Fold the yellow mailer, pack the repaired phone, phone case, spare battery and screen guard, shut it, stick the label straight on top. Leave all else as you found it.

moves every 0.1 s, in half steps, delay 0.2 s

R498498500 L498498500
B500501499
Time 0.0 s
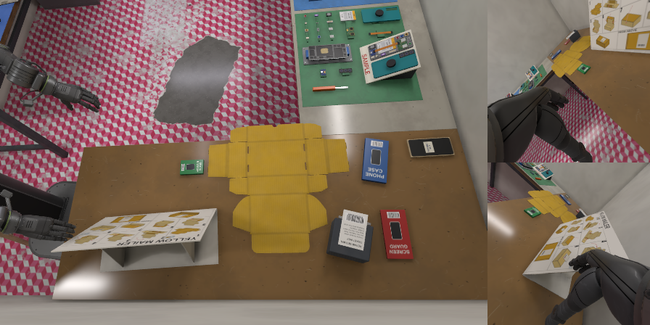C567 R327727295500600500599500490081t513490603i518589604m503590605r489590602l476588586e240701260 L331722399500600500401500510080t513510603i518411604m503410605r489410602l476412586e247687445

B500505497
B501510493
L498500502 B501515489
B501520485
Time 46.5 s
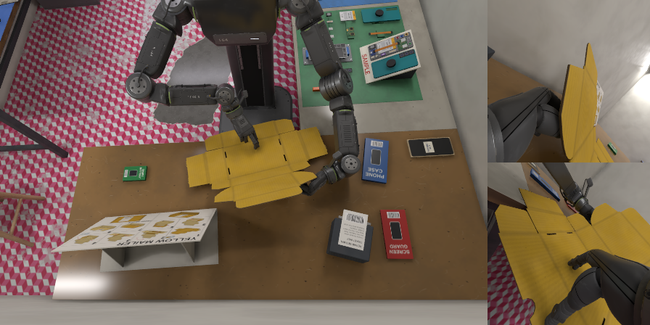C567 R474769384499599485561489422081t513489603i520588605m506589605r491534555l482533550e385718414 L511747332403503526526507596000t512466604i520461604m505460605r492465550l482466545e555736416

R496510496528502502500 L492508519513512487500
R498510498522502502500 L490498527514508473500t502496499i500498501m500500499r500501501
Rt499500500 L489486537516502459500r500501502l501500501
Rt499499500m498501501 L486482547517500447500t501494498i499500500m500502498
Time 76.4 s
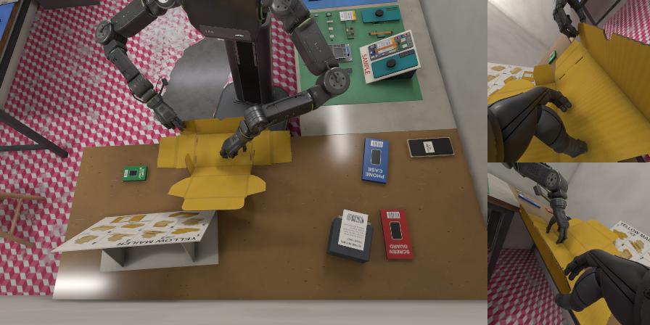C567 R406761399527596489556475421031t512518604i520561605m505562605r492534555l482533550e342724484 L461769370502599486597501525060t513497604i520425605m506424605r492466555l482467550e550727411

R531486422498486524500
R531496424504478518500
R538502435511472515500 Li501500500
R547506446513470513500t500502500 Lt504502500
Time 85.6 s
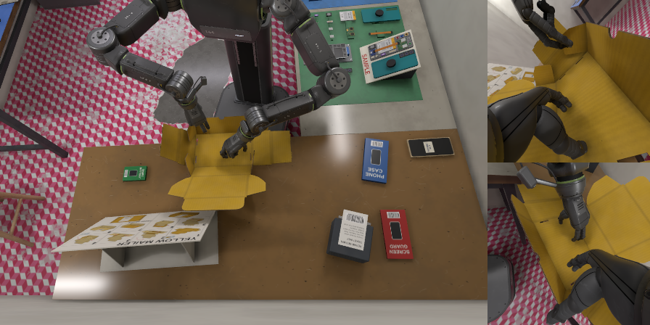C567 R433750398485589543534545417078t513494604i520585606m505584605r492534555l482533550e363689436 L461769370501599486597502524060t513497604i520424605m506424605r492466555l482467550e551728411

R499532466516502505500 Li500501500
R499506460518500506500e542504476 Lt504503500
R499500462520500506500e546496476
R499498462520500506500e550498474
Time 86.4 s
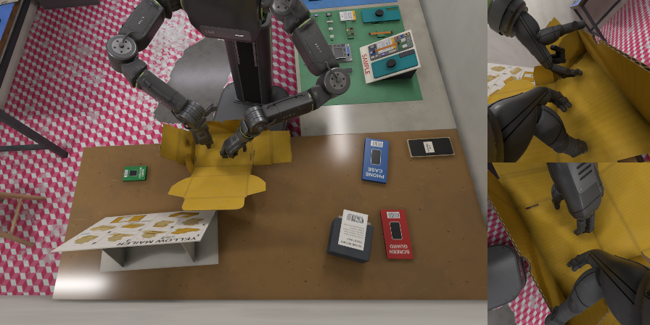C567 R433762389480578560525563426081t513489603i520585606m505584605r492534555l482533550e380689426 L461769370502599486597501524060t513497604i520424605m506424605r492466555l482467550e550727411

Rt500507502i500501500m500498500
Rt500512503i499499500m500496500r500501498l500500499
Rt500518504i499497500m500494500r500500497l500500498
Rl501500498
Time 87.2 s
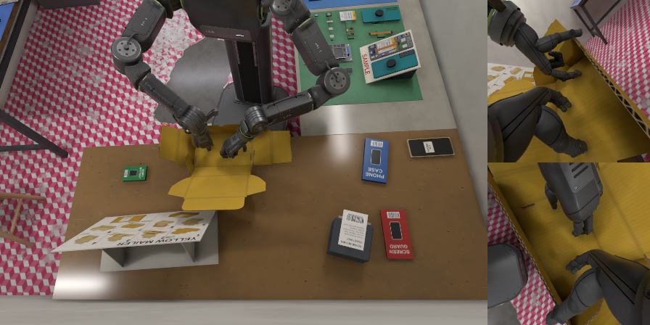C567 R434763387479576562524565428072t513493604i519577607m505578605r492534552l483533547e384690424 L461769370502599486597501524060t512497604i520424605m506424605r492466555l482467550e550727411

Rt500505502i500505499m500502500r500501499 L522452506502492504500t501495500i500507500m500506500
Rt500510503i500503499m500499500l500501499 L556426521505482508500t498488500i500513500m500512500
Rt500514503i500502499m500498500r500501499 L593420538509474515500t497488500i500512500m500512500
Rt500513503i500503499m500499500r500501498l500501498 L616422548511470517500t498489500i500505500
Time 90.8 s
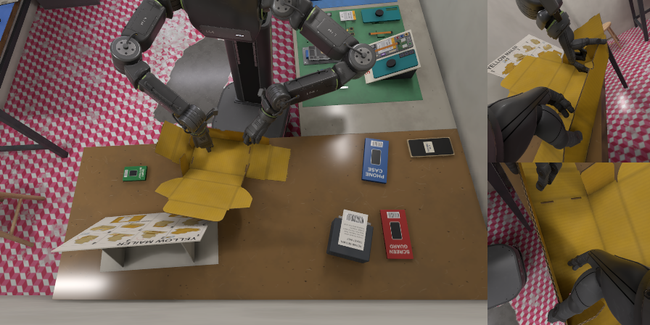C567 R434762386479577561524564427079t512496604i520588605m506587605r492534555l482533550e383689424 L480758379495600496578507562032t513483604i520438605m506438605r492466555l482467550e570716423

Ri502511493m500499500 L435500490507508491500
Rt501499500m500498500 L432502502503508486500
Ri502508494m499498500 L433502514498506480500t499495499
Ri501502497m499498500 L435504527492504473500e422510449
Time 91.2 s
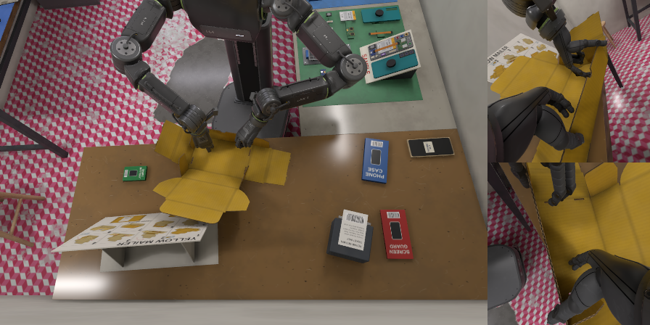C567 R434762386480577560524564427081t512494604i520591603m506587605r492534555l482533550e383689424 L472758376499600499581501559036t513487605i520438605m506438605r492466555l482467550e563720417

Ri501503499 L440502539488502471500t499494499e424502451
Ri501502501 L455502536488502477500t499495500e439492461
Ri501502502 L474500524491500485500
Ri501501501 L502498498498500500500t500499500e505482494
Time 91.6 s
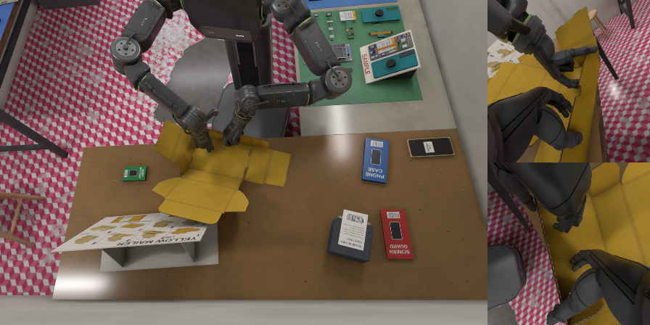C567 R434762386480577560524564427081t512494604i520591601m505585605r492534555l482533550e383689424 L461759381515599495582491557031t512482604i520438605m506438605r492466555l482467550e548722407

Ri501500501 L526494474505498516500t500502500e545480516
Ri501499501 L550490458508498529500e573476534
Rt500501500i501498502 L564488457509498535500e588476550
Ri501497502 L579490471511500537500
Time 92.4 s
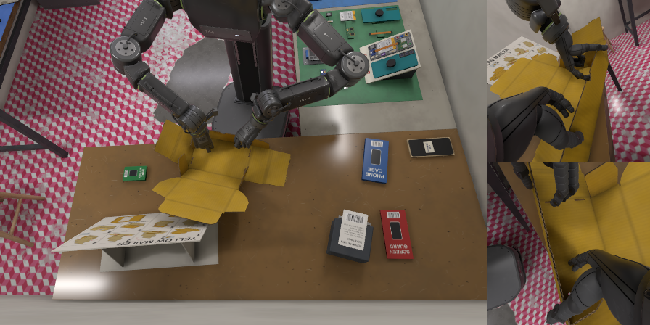C567 R434762386480577560524563426080t513494604i520589604m505585605r492534555l482533550e383689424 L474757376492600501582506557035t513485604i520437605m506437605r492466555l482467550e564716416

L556462483511530533500t500508500
Ri500498501 L547482470511536539500t501501500
L541496461510538543500
L529500468509532537500t501498500
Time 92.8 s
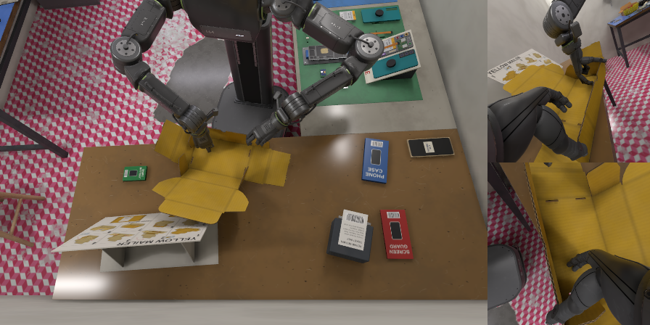C567 R434762386480577561524564427078t513493604i521584605m505585605r492534555l482533550e383689424 L486750374473596510587520545061t512499604i520425605m506425605r492466555l482467550e575709426

L516498481504520524500
Rt499501501
Ri499501500
Rt498502501
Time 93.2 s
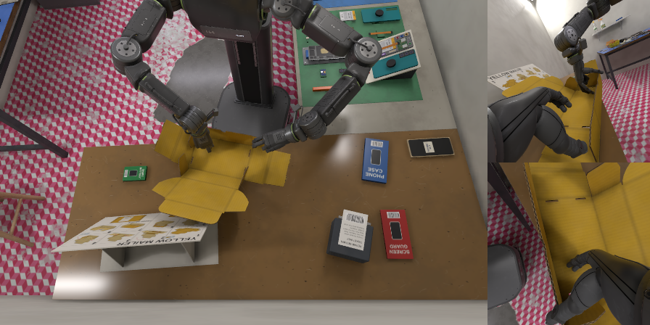C567 R434762386479577561524564427078t513493604i521583606m505585605r492534555l482533550e383689424 L490750370460590518588533534060t513497604i520424605m506425605r492466555l482467550e574712426

Rt498503501
Ri499501499
Rt499504501
Lt511493501i501490499m500495501r500501502
Rt499505501i499502500 Lt533475497i504474492m500478500r499499518l501502505
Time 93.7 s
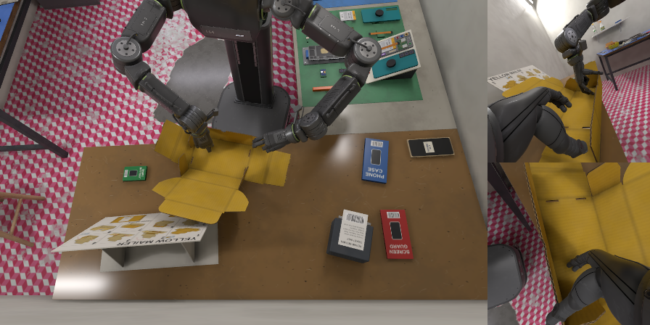C567 R434762386479577561524564427079t513492604i520584606m505585605r492534555l482533550e383689424 L490750370459589518588533533060t513497604i520424605m506425605r492466555l482467550e573712426

Lt544452484i506465484m499463493r496474543l496491529
Lt531440470i507467477m499456482r491430536l484459537
Ri500502499 Lt513452471i505478480m499469481r490415506l475431513
Lt500473481m500482484r493439483
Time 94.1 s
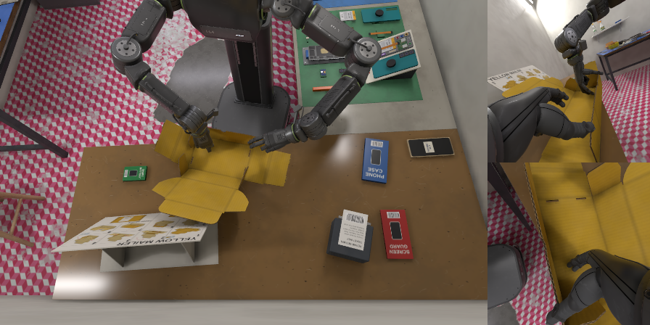C567 R434762386479577561524564427078t513494604i520584606m505585605r492534555l482533550e383689424 L490750370459590518588533533058t554465597i525394594m505395603r490456590l483465570e573712426

Lt500492493m500492491l491468481
Ri500503499 Lt497497499r499491490l499489489
Lt498498500
Lr500494493l500498498
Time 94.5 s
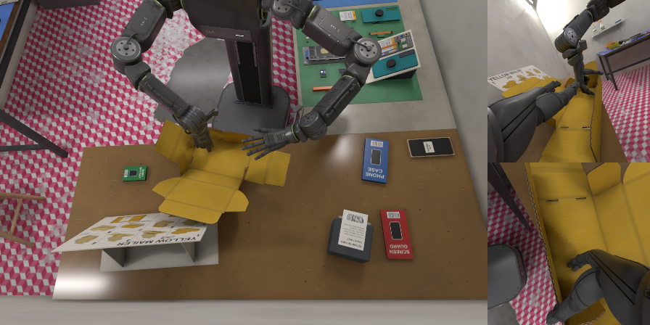C567 R434762386479577561524564427078t513494604i520584605m505585605r492534555l482533550e383689424 L490750370459590518588533533042t559428573i529378579m505369584r481382586l459400574e573712426

Lt504509506i499504506m500502503r500500499
Rt498504501 Lt502534521i496513515m500512512r502523518l502508509
Lt482560530i493526522m500524518r507565518l510536519
Lt455571523i493527519m500535518r510583487l520563504
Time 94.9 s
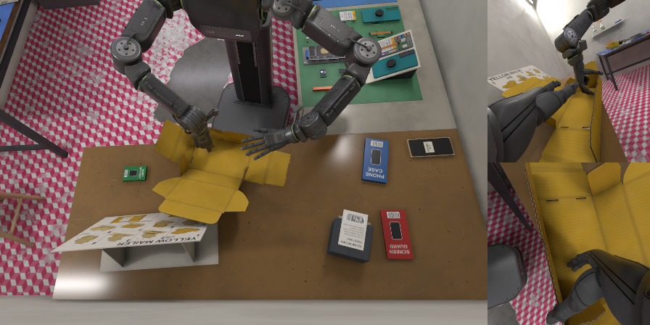C567 R434762386479577561524564427078t513494604i520584605m505585605r492534555l482533550e383689424 L490750370459590518588533533042t559428575i528378579m505369583r481376579l459396569e573712426

Lt458551510i495520511r508561460l520559473
Ri499503499 Lt474529499i498510505m500518504r504525460l507535466
Ll505509476
Rt499505501 Lt493505499r500501493l503500492
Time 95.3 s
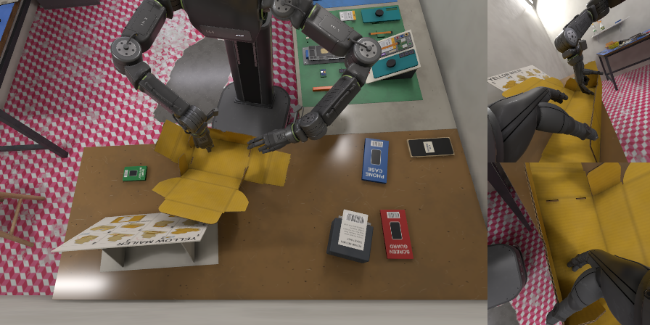C567 R434762386479576561524564427078t512493604i520584605m505585605r492534555l482533550e383689424 L490750370459590518588533533080t526499606i521407603m505403604r491462576l477459575e573712426

Ll502499496
Ri500503500 Lr500500499
L510498495503492492500t499490501i500505501m501506500
Ri500504499 L534494481506476478500t500486501i500510501m501511500
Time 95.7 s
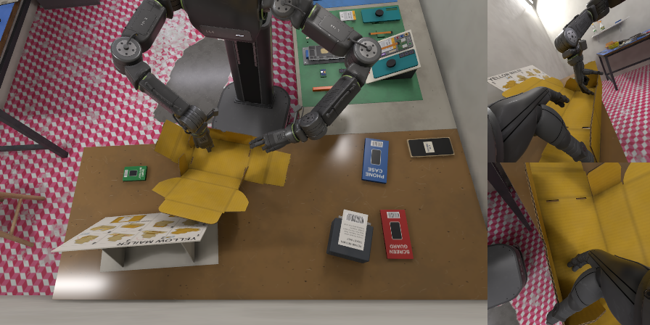C567 R434762386479576561524564428078t512494605i520584605m505585605r492534555l482533550e383689424 L490750370459590518588533533080t513511603i520411604m505411605r491466555l482467551e573712426

Ri500505498 L549496462509460463500t500488501i500513500m500513500
L547504446512450455500i500511500m500513501
R498504504i500504499 L532514433512446451500t500497499i500511500m500512500
R498506504 L509526422512444451500t500497498i500513500m500512500
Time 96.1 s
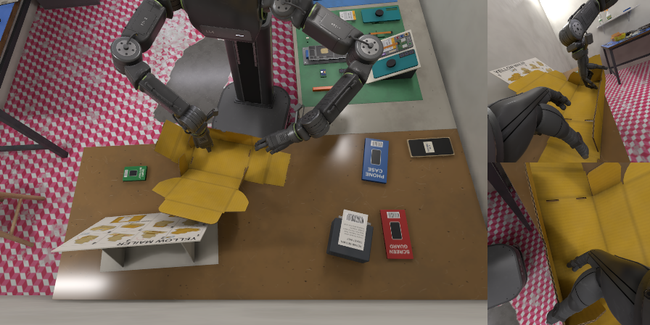C567 R434762386479576561524564428077t513494605i520583606m505585605r492534555l482533550e383689424 L494750367466593517587524543065t512499606i520421605m506421605r492466555l482467550e575710426

R498508504i500505498 L493536413512444451500t500491499m500505500
R496510504i500506497 L484542410512444451500t500489500i500505500m500505500
L482544408512444449500t500499500m500502500
R496510504i500506497 L482546408512444449500t500496500i500504500m500505499r500500499l500500499
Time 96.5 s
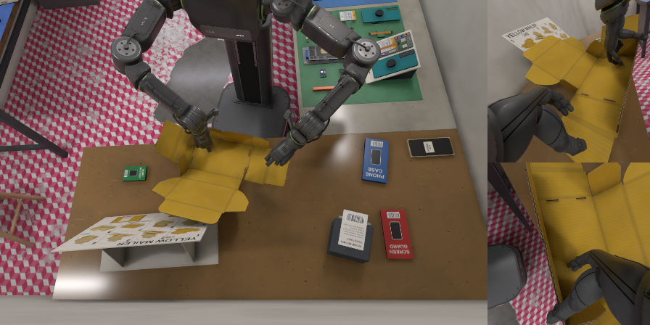C567 R434762386479577561524564427077t513494605i519583606m505585605r492534555l482533550e383689424 L498755354489598519570494571042t513491604i520437605m505434605r492466555l482467550e566710416

Ri501507497 L483546422510452455500i500501500m500502500r500500501l500501500
Ri501507496 L486548451505470470500t500495500r500500501e426506453
L492546479501486484500i500501500m500501500r500500501
Ri501511494 L498540496t500493499i500504499m500504499r500500498l500499499
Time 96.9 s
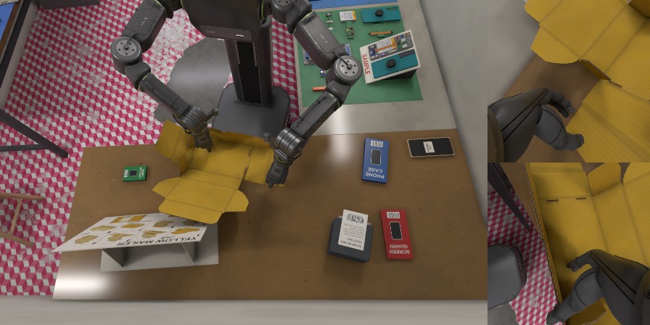C567 R434763386479577561524564427077t512493604i520582606m505584605r492534555l482533550e383689424 L497761341506596526544474586035t513487604i520439605m505438605r492466555l482467550e554711406

Ri500511495 L501528506t500499500i500499500m500500501r500500499l500499500
Ri500510497m501502501 L503516516i500498500m500499500
Ri500512497 L506506527500498500500r500500501
Rt499506501 L511502535500492500500m500499500
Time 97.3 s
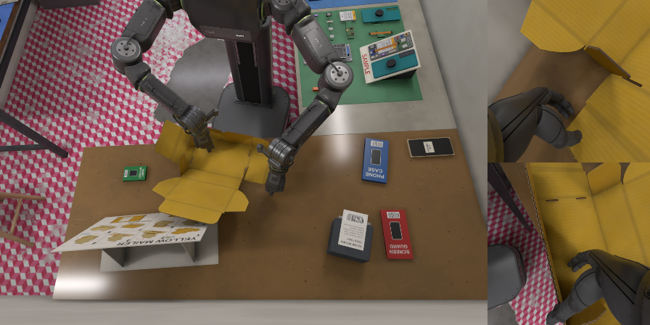C567 R434763386479577561524564427078t512493604i520584603m505583605r492534555l482533550e383690424 L497768338511596527537471588028t513481604i520441605m505440605r492466555l482467550e549712404

Ri500510497m500503500 L517502540500488500500
Ri500509498 L518504544500486498500
L520504548502486498500
Rt500504501i501509499m500504500 L518504548502484498500
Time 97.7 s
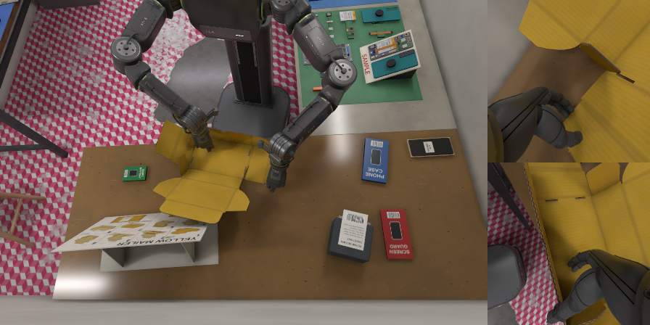C567 R434763386479577561524564427077t512495605i520585603m505583606r492534555l482533550e383690424 L498768343510596527534472590033t513483604i520437605m505438605r492466556l482467550e553713406

Rt501503501i500508499 L518504550502484500500i500502500
L516504550502484500500i500503500
Rm501505499 L516504552504486500500
Ri501511497 L516504552504486500500i500504500
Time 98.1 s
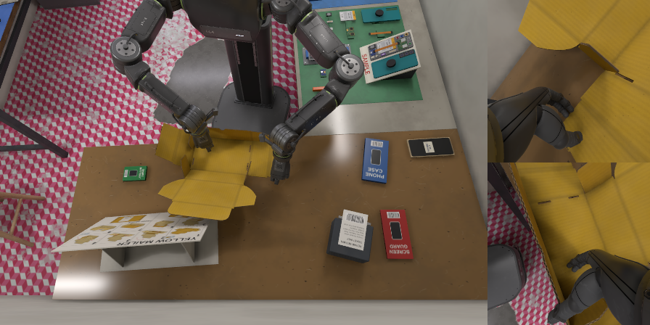C567 R434763386480577560524564427075t511495605i520582606m505583606r492534555l482533550e383690424 L501768350508596527526472592033t513483604i520436605m505437605r492466556l482467550e559712411

Rm501506499 L514504551504484500500m500502500
Rt502504501i501513496 L512504551502484498500i500505500
Ri501514495m500506500 L508504545502486498500
Ri501515495m500506500
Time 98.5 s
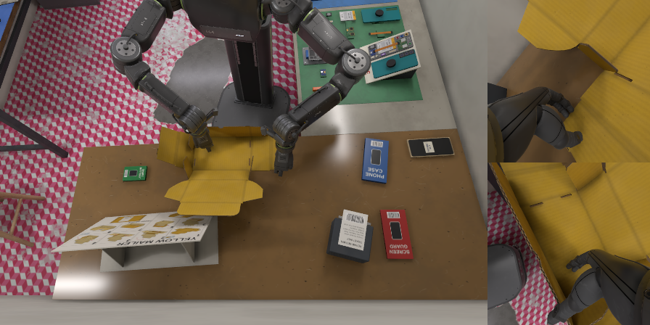C567 R434763387479577561524564427075t511494604i520580607m506583605r492534555l482533550e383690424 L504768357505596528518472594033t513483604i520437605m505438605r492466556l482467550e564711415

Rt502503501i501514495m500506500 L501504516
Lm500499500
Ri501515494m500506499
Rm500507499 Li501504500
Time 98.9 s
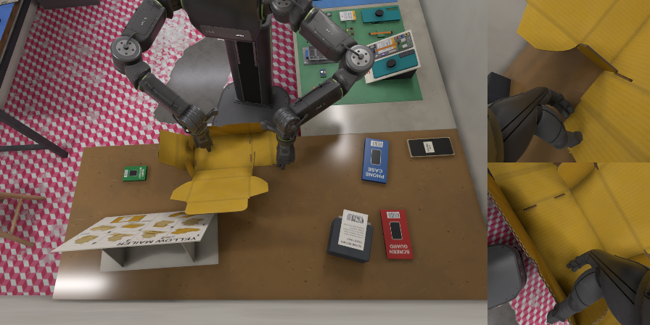C567 R434762387479577561524564427076t513495605i520582606m505584605r492534555l482533550e383690424 L505768362504596528511472595032t513483604i520438606m505439606r492466556l482467550e567711417

Rt501501500i501518493m500509499 L498502504
R498512502i501518493m500510499 L498478500
Ri501518493 L498450500502504500500i500505499e504474496
R498514502i502519493m500510499 L495428530493516507500e530458521
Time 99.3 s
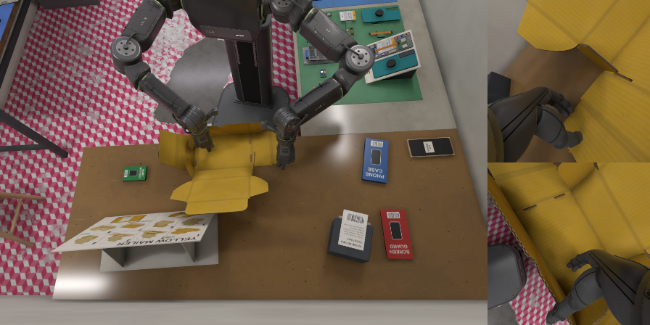C567 R434762387479577561524564427077t513494605i520583605m505584605r492534555l482533550e383690424 L505768362504596528511472595033t513483604i520438606m505438605r492466556l482467550e567711417

Rt500499500i502520492m500511499 L494418568483532517500i500501499
Rm500512499 L493422602474544526500i500497500
Ri502521491 L492428616469550529500
Rt499501500i501520492m500513498 L484460619469552529500
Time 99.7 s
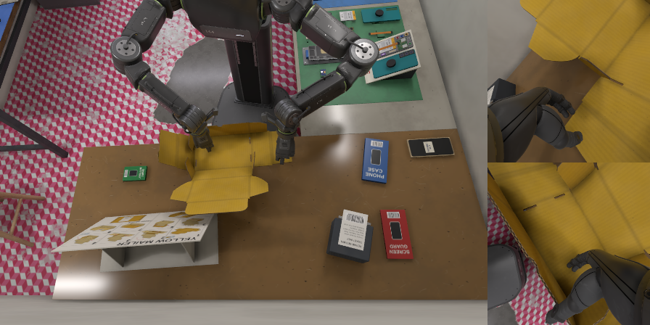C567 R434763387479577560525564427078t514493604i520583605m506584605r492534555l482533550e383690424 L504757368502597522522478595031t513483605i520442605m505438605r492466556l482467550e574703424

Ri501517493m500513498 L472498616469552529500i500499500
Ri501514494 L451534598469554529500
Rt499501500i502512495 L435552577471552530500
Ri502510496 L420546547476540518500
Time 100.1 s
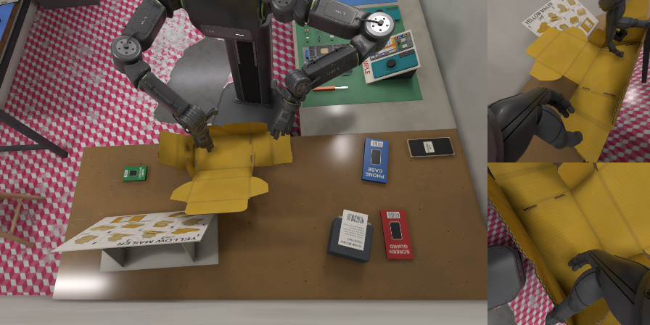C567 R434762386480578560524563426081t513492604i519587604m505586605r492534555l482533550e383690424 L502751384492599507547498588032t513483605i520439605m505438605r492466556l482467550e583698437

Rt499502500i502508498 L416528521482522504500
Ri502506499 L431508484487512489500
Rt499503500i501505499m501513498 L454498454488510481500
Ri501504499 L471494437494512479500
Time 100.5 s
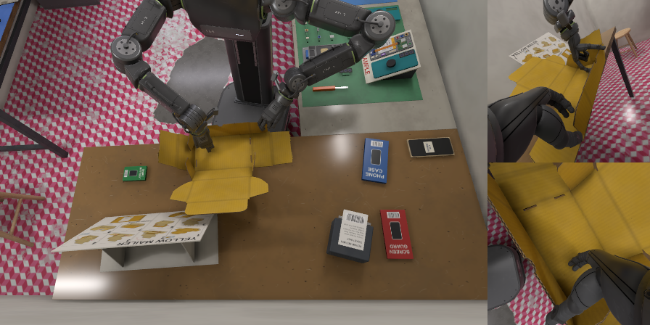C567 R434762386480578559524563426081t513492604i519587604m505586605r492534555l482533550e383689424 L490758394481598495566516573032t513483605i520439605m505438605r492466556l482467550e582701437

Ri501504499 L475496436499512484500
Rt499502500i501503499 L467496441505512488500t500499500e461508444
Rt499502500i501502499 L460496448507512491500t499498500
R497516508m501514497 L467496465
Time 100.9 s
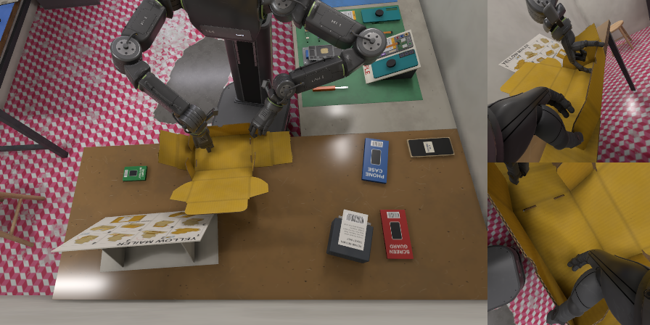C567 R434762386480578559524563426078t513494604i520585605m505585605r492534555l482533550e383689424 L484757385491599492572512569033t513485605i520439605m505438605r492466556l482467550e576706427

Rt500501500i501501500 Lt499497500
Ri501501500
Ri501499501m500515497 Lt500496499
Rm500516497 L498500500
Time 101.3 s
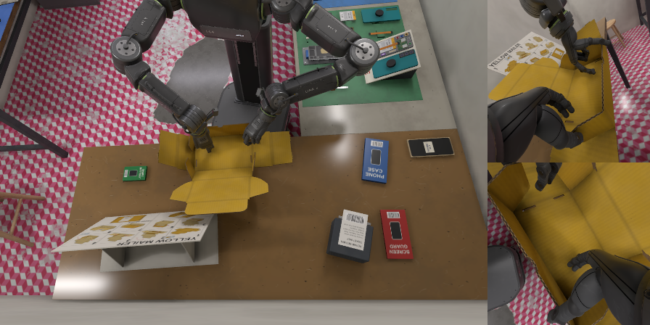C567 R434762386480578559524563426077t513495604i520585605m505585605r492534555l482533550e383689424 L480757378495600496576507565033t513485605i520439605m505438605r492466556l482467550e570707420

Ri501498501
Rm501516497
Ri501498500
L498500498
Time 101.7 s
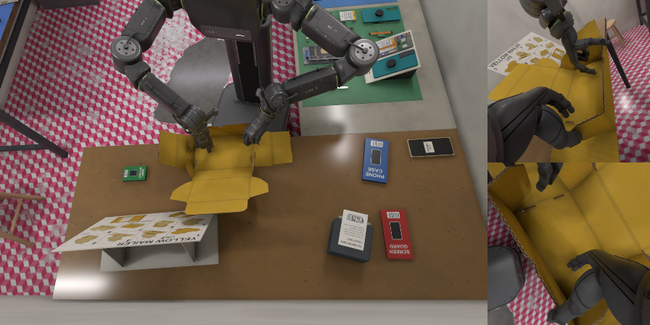C567 R434762386480578559524563426077t513496604i520584606m505585605r492534555l482533550e383689424 L479757378494600495576507565031t513483604i520439605m505438605r492466556l482467550e570707420

Rm501517496
Ri500503500
Ri500504499
Rt500501500i500505499m501518497
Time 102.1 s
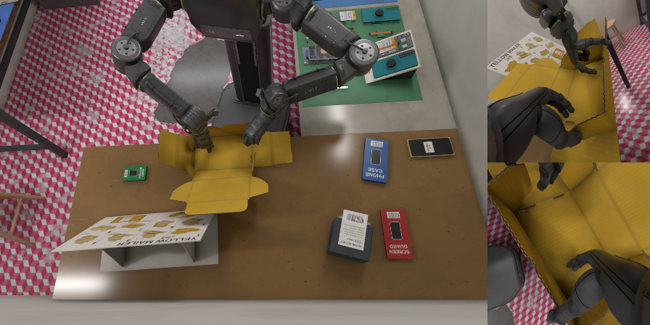C567 R434763386479578559524563426076t513495604i520582606m505585604r492534555l482533550e383690424 L479757378494600495576507565031t513482604i520439605m505438605r492466556l482467550e570707420

Ri500506498
Ri500507498 Lt499499500
hold
Ri499508498m501518498
Ri499508497
Ri499509497
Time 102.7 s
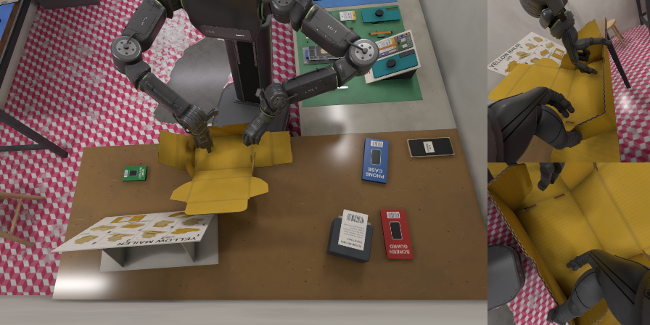C567 R434762386479578559524563426076t513496604i520584606m505586605r492534555l482533550e383689424 L479757378494600495576507565032t512483604i520439605m505438605r492466556l482467550e570707420

Rt501500500i500508497 Lt500499501
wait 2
Rt499498501i501508497 Lt501498500
Rt499497501
Rt499497500 Lt501498499
hold
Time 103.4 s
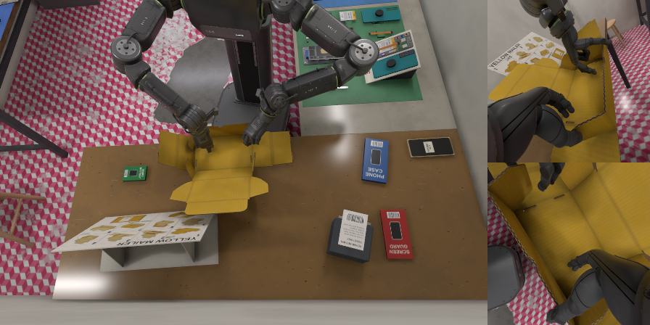C567 R434762386479578559524563426079t513494604i519585606m505586605r492534555l482533550e383689424 L479757378494600495576507565032t512483605i520439605m505438605r492466556l482467550e570707420

hold
Ri501508496 L477500490502504496500
Rm502519496 L458500480505508492500
Ri501508496 L439502481507510491500
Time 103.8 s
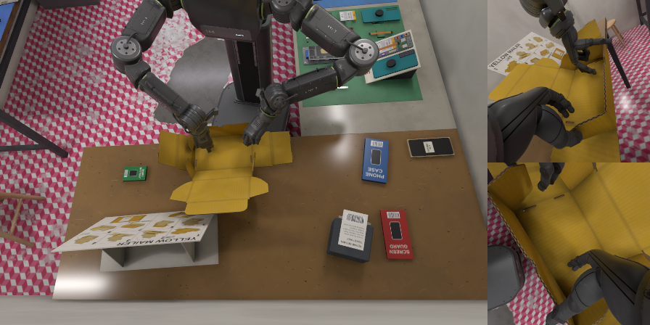C567 R434762386479578559524563426081t513492604i519586605m505586605r492534555l482533550e383689424 L479757378494600495576507565031t513483605i520439605m505438605r492466556l482467550e570707420

Ri501508496 L433502488507510491500
Ri501509496 L432502502503506488500
L435502514497502486500
Ri501509495 L439504527493500485500
